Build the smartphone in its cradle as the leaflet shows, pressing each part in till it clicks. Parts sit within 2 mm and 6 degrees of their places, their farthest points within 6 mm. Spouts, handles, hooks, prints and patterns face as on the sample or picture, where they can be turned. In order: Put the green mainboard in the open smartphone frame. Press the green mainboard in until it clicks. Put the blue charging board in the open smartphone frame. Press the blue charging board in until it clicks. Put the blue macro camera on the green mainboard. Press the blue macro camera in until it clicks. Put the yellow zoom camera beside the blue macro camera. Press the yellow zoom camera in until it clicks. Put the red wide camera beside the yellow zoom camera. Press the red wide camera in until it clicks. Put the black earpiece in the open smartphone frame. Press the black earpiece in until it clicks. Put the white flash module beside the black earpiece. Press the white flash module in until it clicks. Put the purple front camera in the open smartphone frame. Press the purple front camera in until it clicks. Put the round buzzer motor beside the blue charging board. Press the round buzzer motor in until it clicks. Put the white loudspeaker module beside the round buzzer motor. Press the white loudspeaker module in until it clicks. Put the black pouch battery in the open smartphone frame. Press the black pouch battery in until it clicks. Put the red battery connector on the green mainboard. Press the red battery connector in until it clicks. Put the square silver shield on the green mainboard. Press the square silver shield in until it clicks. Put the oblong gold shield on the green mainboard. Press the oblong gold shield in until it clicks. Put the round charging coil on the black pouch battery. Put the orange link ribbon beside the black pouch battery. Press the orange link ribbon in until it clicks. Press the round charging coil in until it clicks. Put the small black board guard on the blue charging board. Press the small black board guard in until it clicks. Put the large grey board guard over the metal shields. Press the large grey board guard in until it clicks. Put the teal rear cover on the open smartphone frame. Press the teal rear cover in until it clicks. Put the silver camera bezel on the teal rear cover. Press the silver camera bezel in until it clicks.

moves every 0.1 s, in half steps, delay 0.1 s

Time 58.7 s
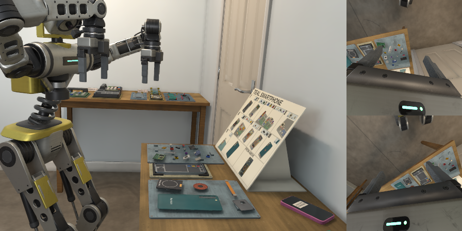C512 R439532504500600500533500594110e398489446 L480539575500600500533500594110e472496646

hold
B500500497
B500500488
B500500477
L500500498 B500500466
B500500455
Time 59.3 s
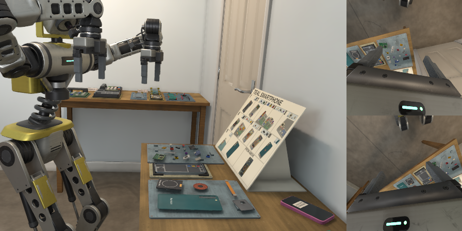C512 R436532501500600500538500593110e394489445 L480539570500600500537500593110e475496643

R498500499 L500500498 B500500446
B500500438
B500500432
B500500427
B500500425
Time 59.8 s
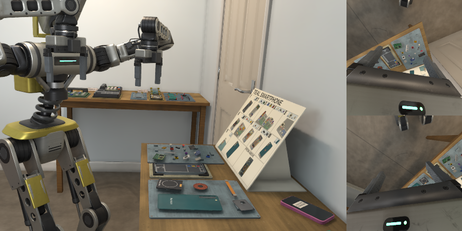C512 R419532490500600500558500582110e368489445 L479539547500600500558500582110e489496620

B500500424
B500500424
B500500426
B500500431
L500500500 B500500437
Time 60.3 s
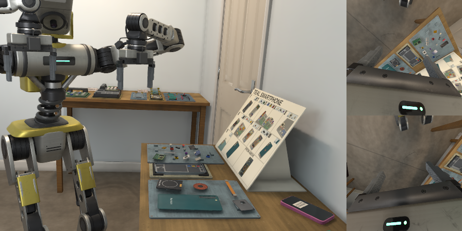C512 R396532481500600500579500562110e333489453 L469539519500600500579500562110e500496586

B500500444
B500500453
B500500463
R502500500 B500500474
B500500485
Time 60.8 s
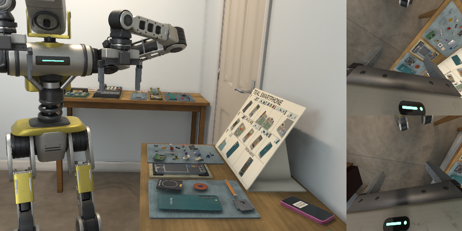C512 R381532480500600500589500546110e312489465 L459539503500600500589500546110e502496562

L502500501 B502500495
B509500500
R502500500 B519500501
B531500500
B542500500
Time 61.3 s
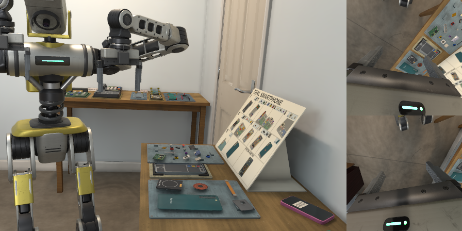C512 R383532473500600500589500545110e313489459 L462539496500600500589500545110e506496552

B551500500
B557500500
B562500500
B564500500
B564500500
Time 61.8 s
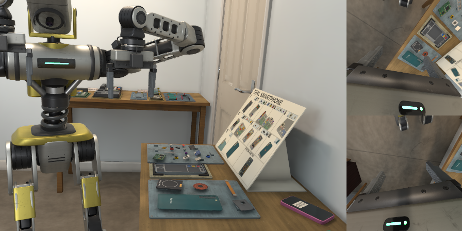C512 R396532448500600500589500545110e324489437 L475539470500600500589500545110e517496530

B562500500
B558500500
B552500500
B544500500
B535500500
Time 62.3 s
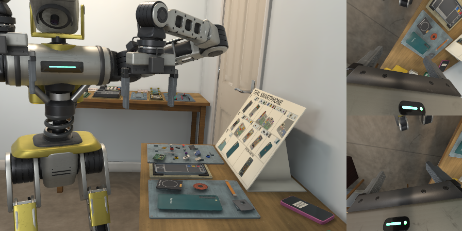C512 R410532419500600500589500545110e339489408 L489539441500600500589500545110e532496500

B524500500
B512500500
B503500502
B499500508
B499500516
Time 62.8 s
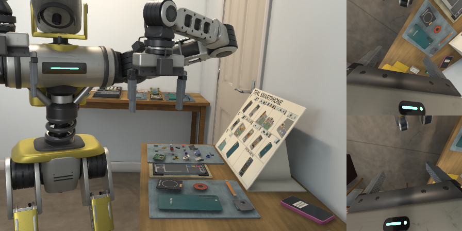C512 R414532411500600500589500545110e345489397 L493539434500600500589500545110e537496490

B500500525
R502500500 B501500534
L500500502 B501500542
B501500549
L500500502 B500500556
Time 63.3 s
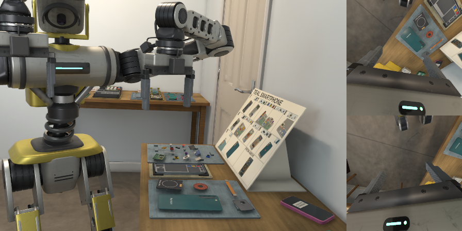C512 R425532412500600500583500556110e356489391 L500539445500600500583500556110e537496504

B500500562
B500500567
R502500501 B500500571
B500500575
L500500502 B500500578
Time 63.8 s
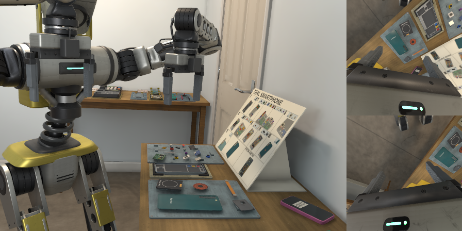C512 R449532418500600500564500577110e390489378 L512539471500600500564500577110e529496540

B500500580
B500500581
B500500581
B500500580
B500500578
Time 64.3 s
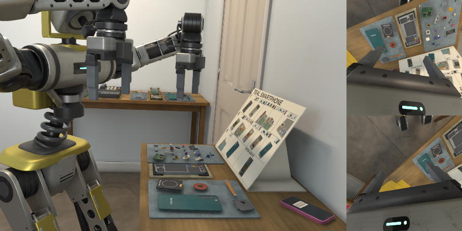C512 R471532433500600500537500593110e428489377 L515539502500600500537500593110e510496573

B500500575
B500500571
B500500566
R500500498 B500500560
B500500554
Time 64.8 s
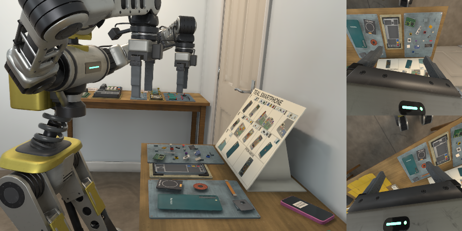C512 R486532450500600500512500599110e459489384 L510539529500600500511500599110e486496596

B500500548
B500500541
L501500498 B500500533
B500500524
R500500498 B500500515
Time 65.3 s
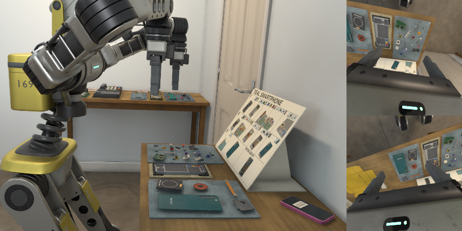C512 R492532461500600500497500600110e474489392 L504539542500600500497500600110e471496605

B500500507
hold
hold
R505506495 L497508495500498500500
R512516491500500500460 L492520492500494500460
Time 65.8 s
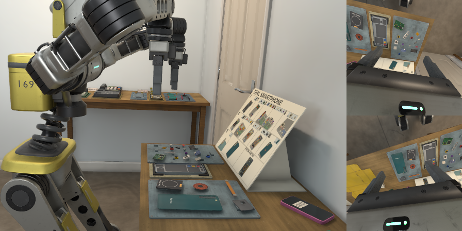C512 R492532461500600500496500600110e476489392 L503540543500600500495500600110e470496606

R521530483500500500460 L488536484500484500460
R526544478500498500460 L485554481500474500460
R531560472500498500463 L482572477500460500479
R534574471500498500500 L482584475500448500500
R533580474500496500500e496536482 L484588477500444500500e520518489
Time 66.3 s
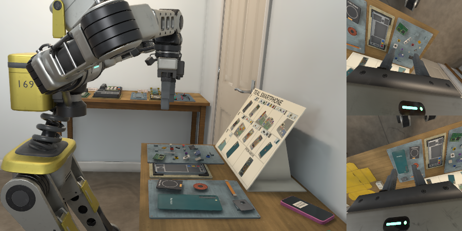C512 R499544456500600500495500600040e475496389 L499554538500600500470500595049e472499605

R529580475 L485590479500444500500
R528580477500498498500 L485590481500444500500
R526580478500496498500 L486592483498444500500
R524574480 L488592484498444500500
R519566483500498500500 L489590486500444500500
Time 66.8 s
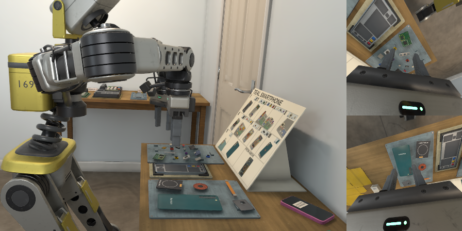C512 R506566449500600500491500600040e475507385 L495579532499600500426500567049e479507601

R514552489500498500500 L491582488500444498500e522536479
R510538491 L491572490500446498500
R507524494 L494556493500454500500
R503514497 L497542497500466500500
L500526498500480500500
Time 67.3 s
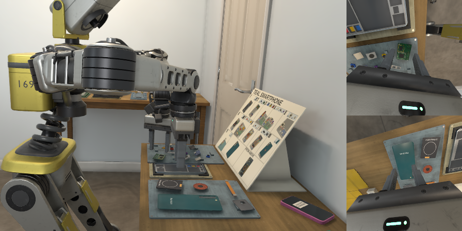C512 R510578446500600500491500600040e475512384 L493599530500600500403500526049e484518597

L498516500500492500500
hold
R500500500500498500500
hold
R500500500
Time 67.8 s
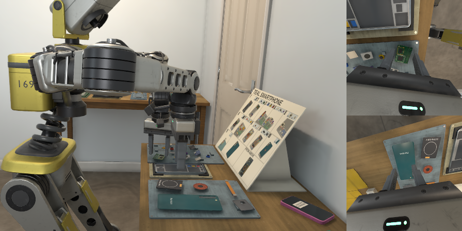C512 R510578446500600500490500599040e475513384 L493602530500600500402500520049e485521596

hold
L500500500500498500500
hold
hold
L501508498
L501516498
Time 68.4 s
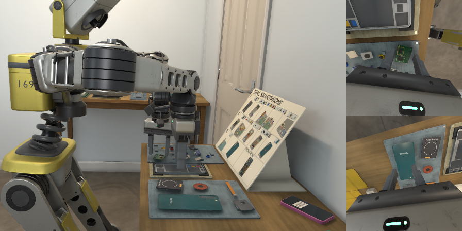C512 R510578446500600500490500599040e475513384 L493602530500600500402500519049e485521596

L501516498500500498500
L500512500
hold
L500502500
hold
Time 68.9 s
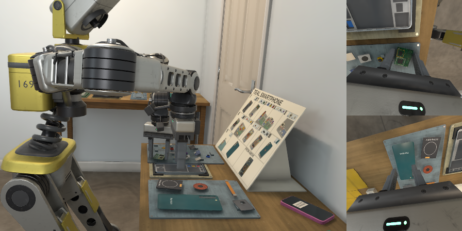C512 R510578446500600500490500599040e475513384 L493605529501600500402501519049e485523596

hold
L500500500500500500497
L500500500500500500496
hold
L500500500500500500497
hold
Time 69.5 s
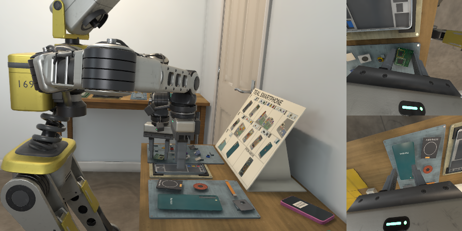C512 R510578446500600500490500599040e475513384 L493605529501600500402501519042e485523596

L500500500500500500497
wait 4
L503490497
L509478494500498500500
L522470480500496500500
L539468466500492500500
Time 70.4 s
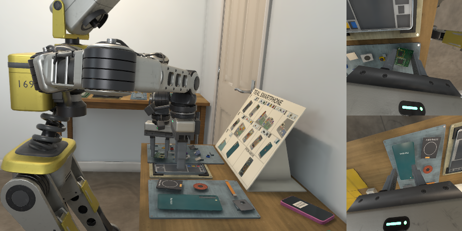C512 R510578446500600500490500599040e475513384 L494602528501600500402501518040e486521594

L559472451500486500500
L570480441500484500500
L575492435500484500500
L575500435500482500500e532506425
L570508441500482500500e526508426
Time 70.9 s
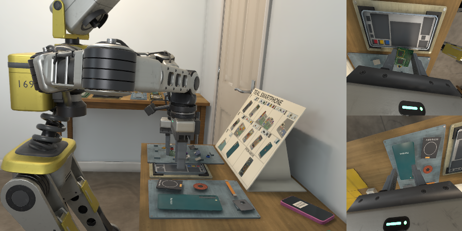C512 R510578446500600500490500599040e475513384 L510597515500600500400500506040e493520581

L560514449500484500500
L545520463498486500500
L531522476498490499500
L518518488500494498500
L507514494
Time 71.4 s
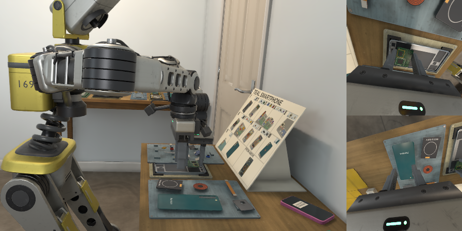C512 R510578446500600500490500599040e475513384 L524601502499600500400499492040e497524566

hold
L500502502
hold
hold
hold
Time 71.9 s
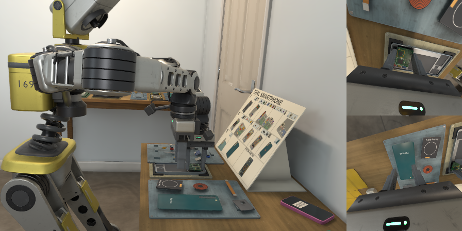C512 R510578446500600500490500599040e475513384 L525603502500600500400500491040e498525564

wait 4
L500506498
L500512498500500498500
L500510498
L500506500
hold
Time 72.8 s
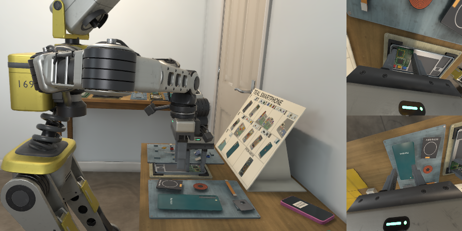C512 R510578446500600500490500599040e475513384 L525604501501600500400501491040e498526564

hold
hold
L500500500500500500504
hold
L500496500
L500490500500500502500
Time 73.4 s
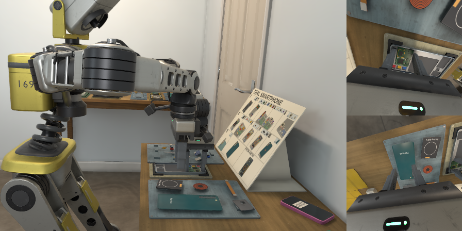C512 R510578446500600500490500599040e475513384 L525605501501600500400501491044e497526564

L499488504
L497494515
L498500517500500500473
L498504511
L501506504
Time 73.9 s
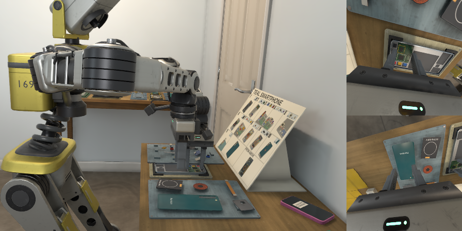C512 R510578446500600500490500599040e475513384 L525603504500600500400500491023e497525566

L500510500
L500514500
L500520500
L499530502
L499538502
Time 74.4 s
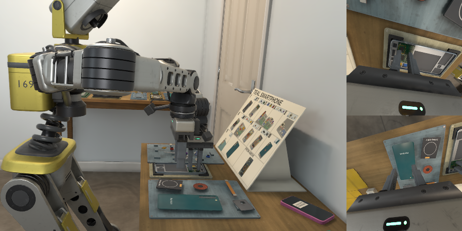C512 R509578446500600500490500599040e475513384 L525605504500600500400500491017e497526567

L499544504
hold
hold
L499522502
L500500502500500500500
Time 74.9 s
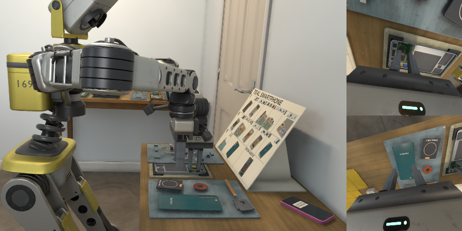C512 R509578446500600500490500599040e475513384 L525605504501600500400500491017e497527567

L499486506500502498500
L501474514499506496529
L501470531501522494500
L503474549502538489500
L505482565503556485500
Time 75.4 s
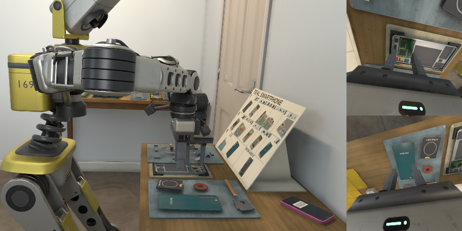C512 R510578446500600500490500599040e475513384 L525600508503600500400503499046e496523571

L506486577506568482500
L505492583512572481500
L507498583514574480500e464474566
L506502581516574480500
L508506580520574481500
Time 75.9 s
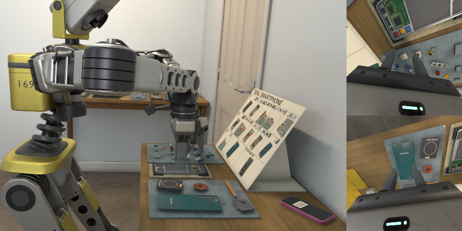C512 R510578446500600500490500599040e475513384 L527597531522598500425517564046e486516594

L509512574522572480500
L511514563524570480500
L509516547523558484500
L507516531518542488500
L506514517511524493500
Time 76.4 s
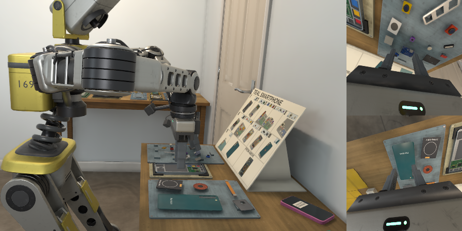C512 R510578446500600500490500599040e475513384 L529600547538593500475510596046e479515603

L504510507505510497500
L502506501
L500502500500500500500
hold
hold
hold
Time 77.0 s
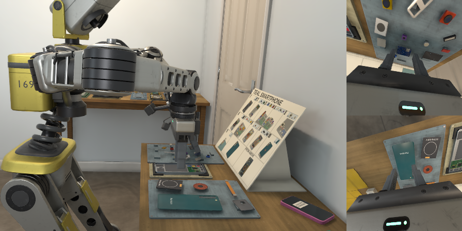C512 R510578446500600500490500599040e475513384 L530602549541591500487506599046e478516604

L506508499503502495500
L510516498504506493500
L508516498
L504508499
L502504500
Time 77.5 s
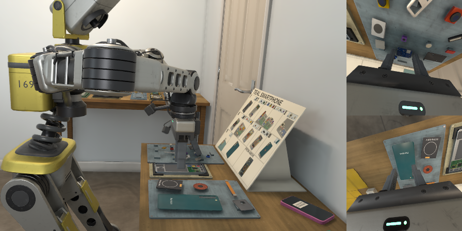C512 R510578446500600500490500599040e475513384 L532605549544590501490504599046e479518603

hold
hold
hold
L500500500500500500497
L500500500500500498496
hold
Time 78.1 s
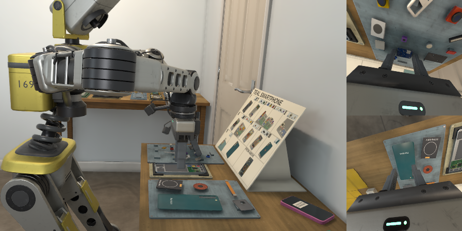C512 R510578446500600500490500599040e475513384 L532605549544590501490504599043e479518603

L500500500500500500497
hold
L500500500500500500497
hold
hold
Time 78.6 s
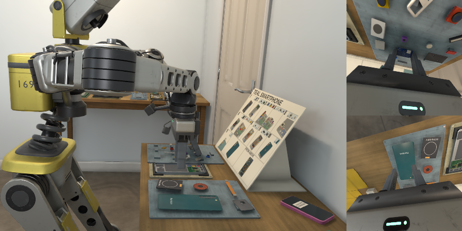C512 R510578446500600500490500599040e475513384 L532605549545590500490505599038e479518603

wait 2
L497492497
L494482491500500502500
L484474475499500506500e509478488
L472472457500500510500
L460474442501500514500
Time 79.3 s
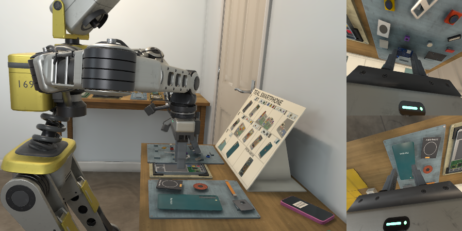C512 R510578446500600500490500599040e475513384 L530602546543590500490505599038e480516602

L451480429500502516500
L447488424498502519500
L447492422499500521500
L447498422501500520500
L447500422501502520500
